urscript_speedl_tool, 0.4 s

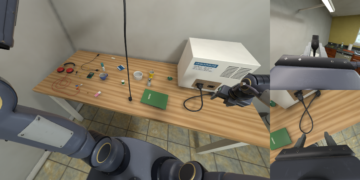R 466 451 286, 22 93 30, 81 0 -59, 66. L -16 -100 396, 93 -17 31, 32 1 -95, 25. Base. Camera 697, 0 78 63, 100 0 0

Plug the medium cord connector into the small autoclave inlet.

speedl(in_tool([0.000, 0.001, 0.001, 0.00, 0.00, 0.00]), a=5) # right
rq_move(103) # right
speedl(in_tool([0.103, 0.030, 0.054, 0.06, 0.27, 0.00]), a=5) # left
rq_move(255) # left
set_base([0.000, 0.000, 0.000])
